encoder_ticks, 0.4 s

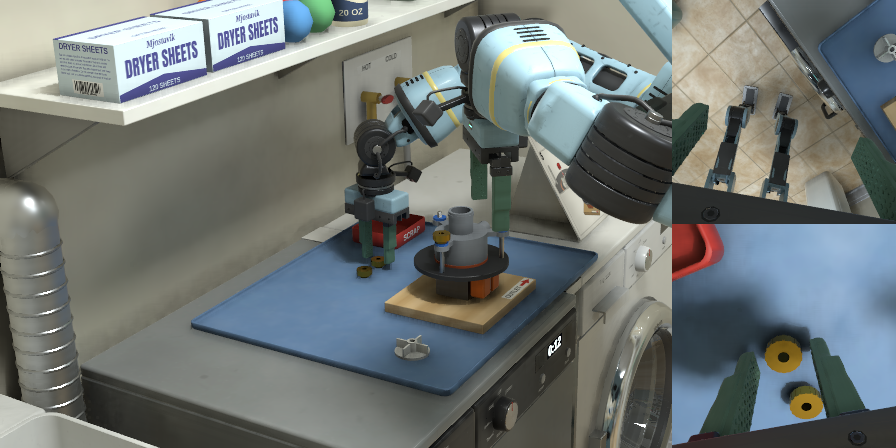R joints -32 124 22 74 -58 59 -46, 512 -556 32, 0 0 -100, -69 72 0, 40. L joints 141 9 -84 87 -65 100 -99, 432 -20 306, 0 0 -100, 0 -100 0, 110. Torso joints 419. Base. Camera 735 1301 794, -8 -93 -35, -99 10 -5
1678,3459,2301,2888,1388,2724,1530,40,3649,2146,1087,3033,1307,3187,927,110,419,0,0,2048

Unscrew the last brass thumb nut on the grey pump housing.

1868,3494,2195,3030,1403,2746,1993,40,3649,2146,1087,3034,1307,3187,927,110,419,0,0,2048
